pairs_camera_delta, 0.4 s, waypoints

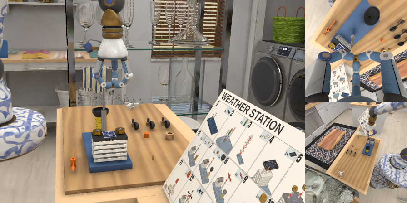R -117 -41 1022, -1 96 27, 85 -13 50, 11, tips 0 -14 132, 11 7 132, -11 6 132. Base. Camera 1336, 3 -96 -27

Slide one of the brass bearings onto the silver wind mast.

position x=-32 y=-20 z=+0 rotation rx=+0.1 ry=-0.2 rz=+0.8 grip=-11 thumb thumb_x=+0 thumb_y=+4 thumb_z=-3 index index_x=-5 index_y=-4 index_z=-4 middle middle_x=+5 middle_y=-4 middle_z=-4 | base forward=+0 left=+0 turn_left=+0.0
